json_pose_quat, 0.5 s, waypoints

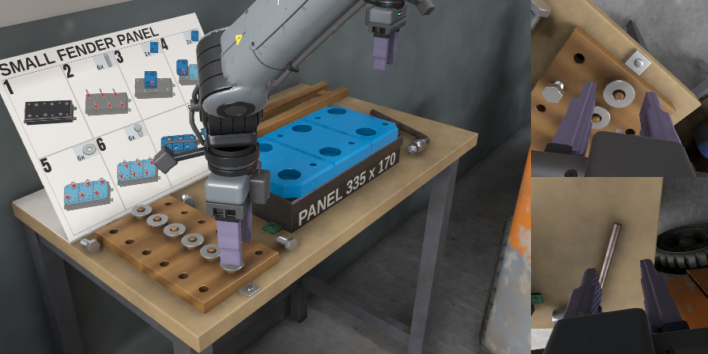R 289 -262 112, 0 0 -100, 17 -99 0, 40. L 114 381 44, 0 0 -100, -50 87 0, 45. Base. Camera -362 831 511, 60 -64 -48, -74 -68 -1
{"right": {"position": [0.289, -0.262, 0.112], "rotation": [0.000, -0.996, -0.086, -0.001], "gripper": 0.040}, "left": {"position": [0.114, 0.381, 0.044], "rotation": [0.001, -0.259, 0.966, 0.002], "gripper": 0.045}, "base": [0.000, 0.000, 0.000]}

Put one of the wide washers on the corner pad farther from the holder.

{"left": {"position": [0.117, 0.383, 0.033]}}
